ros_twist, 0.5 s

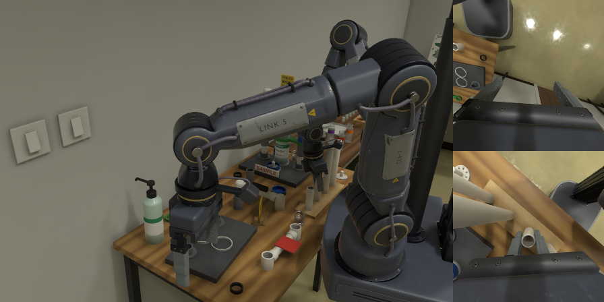R 243 -307 75, -22 -14 -97, -51 86 -1, 25. L 349 469 324, 0 0 -100, 0 100 0, 110. Base. Camera 106 974 791, 32 -84 -43, -93 -36 1

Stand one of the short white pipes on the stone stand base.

right_twist: {linear: {x: -0.001, y: 0.000, z: 0.029}, angular: {x: 0.00, y: 0.00, z: 0.00}}
right_gripper: {position: 0.012}
left_twist: {linear: {x: 0.000, y: 0.000, z: 0.000}, angular: {x: 0.00, y: 0.00, z: 0.00}}
left_gripper: {position: 0.110}
cmd_vel: {linear: {x: 0.000, y: 0.000}, angular: {z: 0.000}}
